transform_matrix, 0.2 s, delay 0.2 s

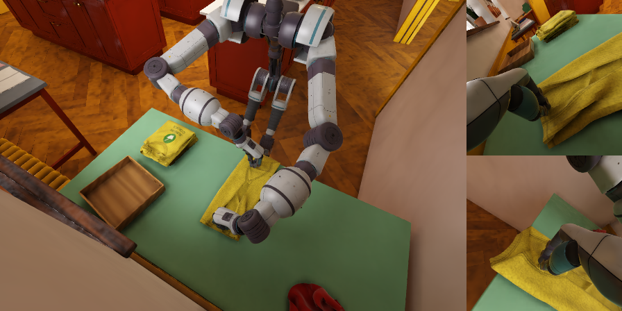R 532 159 45, 1 0 -100, 1 100 0, 0, tips 20 54 153, 30 64 155, 6 61 155. L 871 200 36, 0 0 -100, 0 100 0, 0, tips 18 -51 153, 30 -59 154, 6 -63 154. Base. Camera 1131 350 974, -51 -26 -82, -48 88 2
right matrix: -1.000 0.006 0.007 0.532 0.006 1.000 0.003 0.159 -0.007 0.003 -1.000 0.045; gripper: 0.000; thumb: 0.020 0.054 0.153; index: 0.030 0.064 0.155; middle: 0.006 0.061 0.155
left matrix: -1.000 -0.003 0.005 0.871 -0.003 1.000 -0.002 0.200 -0.005 -0.002 -1.000 0.036; gripper: 0.000; thumb: 0.018 -0.051 0.153; index: 0.030 -0.059 0.154; middle: 0.006 -0.063 0.154
base: 0.000 0.000 0.000

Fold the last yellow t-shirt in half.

right matrix: -1.000 0.006 0.007 0.533 0.006 1.000 0.003 0.154 -0.007 0.003 -1.000 0.045; gripper: 0.032; thumb: 0.022 0.032 0.153; index: 0.029 0.084 0.154; middle: 0.006 0.085 0.154
left matrix: -1.000 -0.003 0.005 0.871 -0.003 1.000 -0.002 0.201 -0.005 -0.002 -1.000 0.037; gripper: 0.026; thumb: 0.021 -0.035 0.154; index: 0.031 -0.081 0.155; middle: 0.006 -0.081 0.155
